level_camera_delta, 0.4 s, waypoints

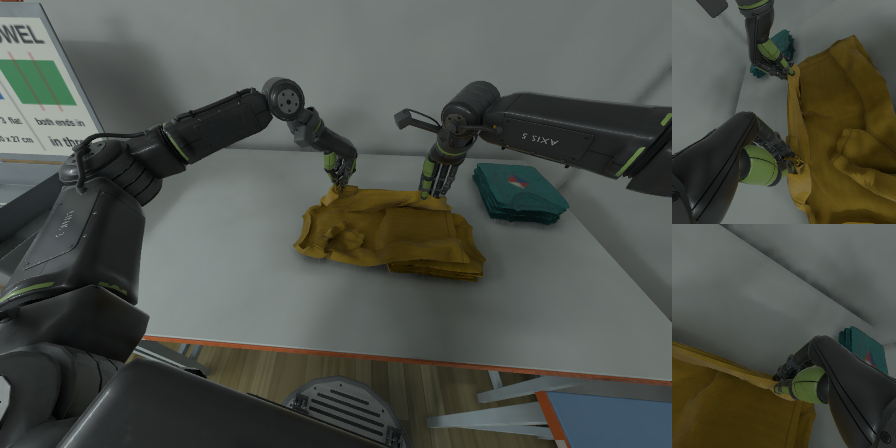R 218 354 432, -7 97 -22, 32 24 92, 0, tips 14 43 125, 22 53 126, 4 53 126, -13 47 122, -27 49 109. L 10 339 454, 1 100 0, -97 1 -25, 0, tips 15 -40 125, 21 -52 126, 5 -51 126, -12 -47 121, -28 -49 109. Base. Camera 459, 0 73 68, 100 0 0

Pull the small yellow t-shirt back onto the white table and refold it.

R498506479502508499500t506539480i497479489m501488494r500500500l500500500 L492514475500514500500t505465482i498521490m500511494r500500500l500500500 B500500500
